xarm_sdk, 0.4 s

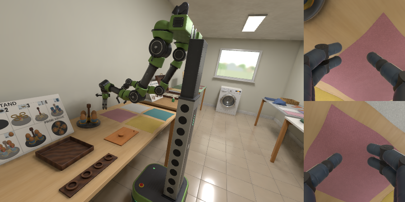R 617 -102 922, 0 0 -100, -80 -60 0, 37, tips 0 -27 145, 12 27 147, -12 27 147. L 616 146 924, -1 0 -100, 62 -78 0, 37, tips 0 28 145, 12 -27 146, -12 -27 146. Base. Camera -323 1123 1381, 41 -87 -26, -89 -45 11
right.set_servo_cartesian([617.0, -102.3, 922.3, 179.9, 0.2, -53.1])
right.set_gripper_position(250)
right.move_thumb(0.0, -27.2, 145.3)
right.move_index(11.5, 26.7, 146.8)
right.move_middle(-11.5, 27.4, 146.7)
left.set_servo_cartesian([615.8, 146.3, 923.6, -179.8, 0.3, 38.6])
left.set_gripper_position(252)
left.move_thumb(0.0, 27.7, 145.5)
left.move_index(11.5, -26.8, 146.4)
left.move_middle(-11.5, -26.8, 146.2)
base.move(0.0, 0.0, 0.0)

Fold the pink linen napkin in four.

right.set_servo_cartesian([662.6, -114.7, 886.6, 179.8, -0.1, -56.7])
right.move_thumb(0.0, -27.7, 145.4)
right.move_index(11.5, 26.2, 146.4)
right.move_middle(-11.5, 26.6, 146.8)
left.set_servo_cartesian([665.0, 118.0, 892.3, -180.2, 0.1, 53.9])
left.set_gripper_position(242)
left.move_thumb(0.0, 27.6, 145.5)
left.move_index(11.5, -27.4, 146.4)
left.move_middle(-11.5, -25.9, 146.2)
base.move(0.0, -0.2, 0.0)
